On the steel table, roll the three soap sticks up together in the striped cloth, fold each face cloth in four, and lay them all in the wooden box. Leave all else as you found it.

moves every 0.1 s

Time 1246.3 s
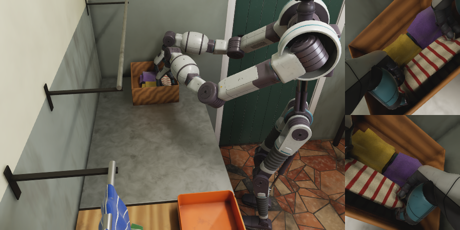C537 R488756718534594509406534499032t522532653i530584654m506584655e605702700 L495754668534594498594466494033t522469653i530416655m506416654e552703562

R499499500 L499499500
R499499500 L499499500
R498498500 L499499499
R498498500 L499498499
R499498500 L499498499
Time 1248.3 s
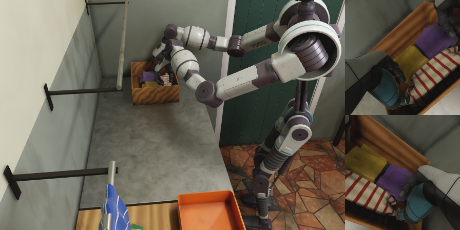C537 R485743718524597509403524498032t522532653i530584654m506584655e606701702 L491741666525597498597475494033t522469653i530416655m506416654e549701560

hold
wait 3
L500501500
hold
hold
hold
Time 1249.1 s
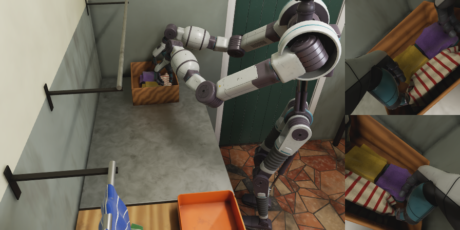C537 R485743719524597510403524498032t522532653i530584654m506584655e607701702 L491741666525597498597475494033t522469653i530416655m506416654e549701560

R499494500500500502500t500498500i500503500m500503500 L499494499500500502500t500502500i500498500m500498500
R498488499500500504500t500494500i500506500m500506500 L498488499500500504500t500505500i500495500m500494500
R497482499500500506500t500491500i500509500m500509500 L496482498501500506500t500508500i500491500m500491501
R497479498500499507500t500489500i500510500m500510500 L495479497501500508500t500510500i500490500m500490501e492495491
R497477498500499508500t500489500i500511500m500511500 L495477496500501509500t500511500i500489500m500490500
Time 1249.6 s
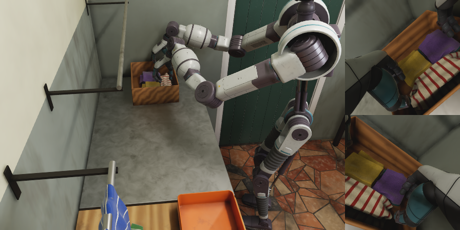C537 R483736718516598510401516498050t521523653i530593654m505594655e609701704 L490734666516599499598484494050t521477654i530407655m506407655e547700557

R497476498500499509500t500489500i500511500m500511500 L495475496500501508500t500511500i500489500m500489500
R498476498499500509500t500489500i500511500m500511500 L496476495500500508500t500511500i500489500m500489500
R499477497499500508500t500492500 L496477494500500508500t500509500i500492500m500492500
R500480495499500507500 L498480493500501507500
R502482493499500506500 L499482490501501506500
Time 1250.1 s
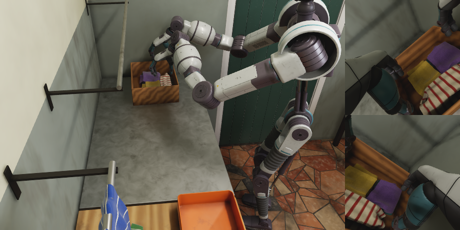C537 R481724716501600509400501497079t521508653i530608654m505608655e613703706 L487722663501600500600499493079t521492654i530392655m506392655e544697552

R505485486499501505500 L501485481501501505500
R508485478499502505500 L502486471500500505500e495501470
R512484468499502505500 L504484461500501505500e495502461
R514485462499503505500 L505484454500501505500e497503454
R516488458499503504500 L506488448500501504500e499505449
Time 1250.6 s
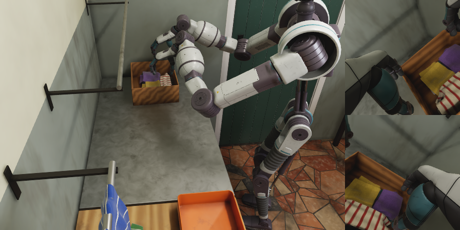C537 R486716703491599507400491500079t521508653i530608654m505608655e620709704 L488714646491600501599509491080t521492654i530392655m506392655e542699535

R516489457499503503500 L505490445500501503500e501504447
R516492458499503502500 L505492446500501502500e504503447
R515495460499504502500 L505493448500501501500e506501449
R515498464499504502500 L505496450500501501500e508500451
R515500467499503501500 L505498452
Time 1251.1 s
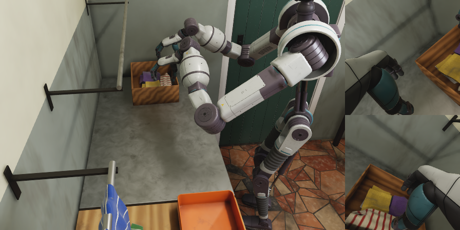C537 R494712682486599507401485507079t521508653i530608654m505608655e624717698 L491710619486599502598515489080t521492654i530392655m506392655e544700507

R515500468498502500500 L506499452499501500500
R516500468499503500500 L507499450499501500500
R517501467499503500500 L508500447500501500500e517493446
R518500466499503500500 L508499445500501500500e519490443
R518500466499504501500 L508498444e521487443
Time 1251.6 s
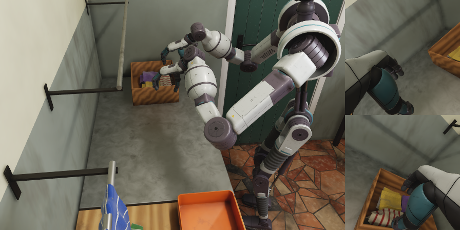C537 R503712665485599505402484513079t521508653i530608654m505608655e627723691 L495709592484599502598516488080t521492654i530392655m506392655e553698479

R518500467499504500500 L510500445500501500500e525485444
R518501467499503500500 L510499446e527481443
R518499468500503500500 L509498446e529477444
R518501469500503500500 L509499447500501500500e531473446
R517500470499503500500 L509499449e532468448
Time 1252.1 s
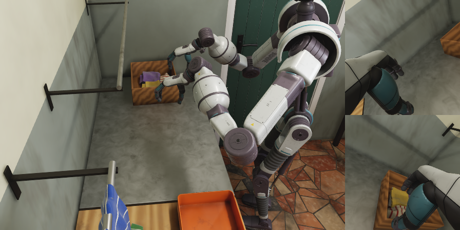C537 R513711647483598505403483519079t521508653i530608654m505608655e629729683 L500709563484599503598516486080t521492654i530392655m506392655e568687449

R517501472499503500500 L509499452e532464452
R516500474500503500500 L509499455500500500500
R514500477500503500500 L508499458
R513501479500503500500 L508500462500501500500
R511500481 L506499467
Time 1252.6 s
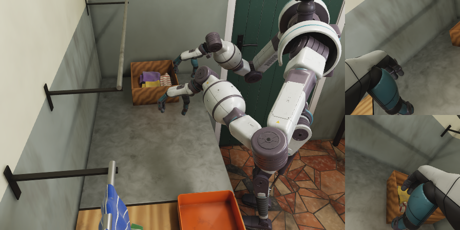C537 R521712634483598505405482525079t521508653i530608654m505608655e630734675 L504708540483599503597517485080t521492654i530392655m506392655e585667427

R509500485500502499500 L506499471
R508500488 L504500477500500500500
R506500492499501500500 L503500483
R503501496 L501500491
hold
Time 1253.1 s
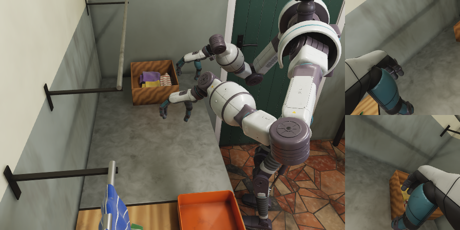C537 R525712628483598504405482527079t521508653i530608654m505608655e630735671 L507708529483599503597517484080t521492654i530392655m506392655e593651418

hold
hold
R500500500 L500500500
hold
hold
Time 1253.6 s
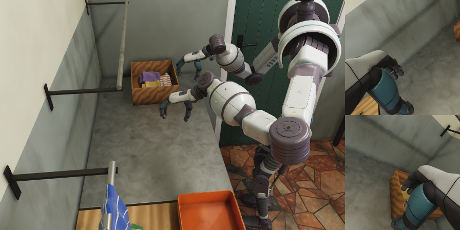C537 R524712628483598504405483527079t521508653i530608654m505608655e630735671 L506708529483599503597517485080t521492654i530392655m506392655e593651418

hold
hold
hold
hold
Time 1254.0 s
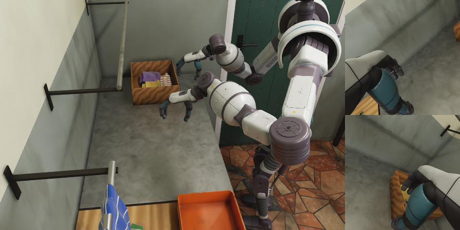C537 R524712628483598504405483527079t521508653i530608654m505608655e630735671 L506709529483599503597517485080t521492654i530392655m506392655e593651418

hold
hold
hold
hold
hold
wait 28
done
